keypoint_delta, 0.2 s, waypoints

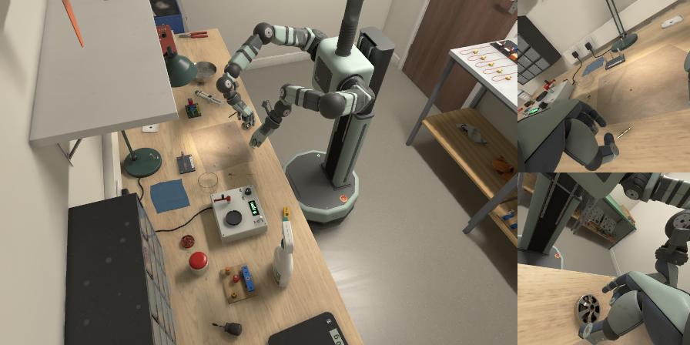R -36 1078 1149, 2 100 2, 87 0 -50, 40, tips 12 3 104, 12 75 106, 5 36 62, -8 34 55. L 8 1075 1011, -19 97 18, 66 -1 75, 6, tips 14 -26 90, 15 -53 91, 5 -37 62, -9 -34 55. Base. Camera 1115, 2 79 62, 100 -2 0

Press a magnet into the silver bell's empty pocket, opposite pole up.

R484496500538498524489498487t500500500i500499500m500500500r500500499 L499501500503499504498499497t500500500i500500500m500501499r500500500 B500500500
